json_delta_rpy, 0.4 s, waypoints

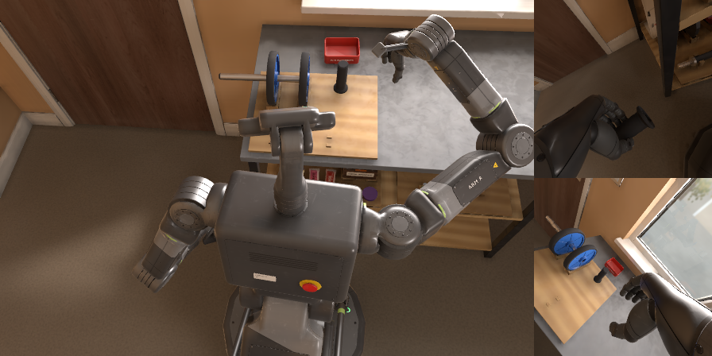R 500 -187 1066, 0 0 -100, 93 37 0, 52, tips 15 13 124, 21 80 125, 4 80 125, -13 81 122, -28 83 109. L 251 325 355, -22 -15 -96, -91 -33 26, 27, tips 15 -25 124, 21 -67 125, 4 -66 125, -12 -66 122, -27 -63 109. Base. Camera -350 -86 1967, 47 15 -87, 19 -98 -7

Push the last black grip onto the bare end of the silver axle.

{"right": {"position": {"x": 102.9, "y": 75.5, "z": -75.3}, "rotation": {"roll": 0.0, "pitch": 0.0, "yaw": -1.4}, "grip": 0.53, "thumb": {"thumb_x": 0.1, "thumb_y": 0.3, "thumb_z": 0.0}, "index": {"index_x": 0.0, "index_y": -0.2, "index_z": 0.4}, "middle": {"middle_x": 0.0, "middle_y": 0.1, "middle_z": 0.0}, "ring": {"ring_x": 0.0, "ring_y": -0.7, "ring_z": -0.2}, "little": {"little_x": 0.2, "little_y": -0.4, "little_z": -0.1}}, "left": {"position": {"x": 101.6, "y": 72.0, "z": 77.1}, "rotation": {"roll": 1.4, "pitch": -3.2, "yaw": -4.3}, "grip": 0.12, "thumb": {"thumb_x": 0.7, "thumb_y": -29.0, "thumb_z": -10.0}, "index": {"index_x": -0.7, "index_y": 15.5, "index_z": -5.1}, "middle": {"middle_x": 0.2, "middle_y": 9.0, "middle_z": -3.1}, "ring": {"ring_x": 0.5, "ring_y": 4.5, "ring_z": -1.2}, "little": {"little_x": -0.8, "little_y": -0.5, "little_z": 0.0}}}
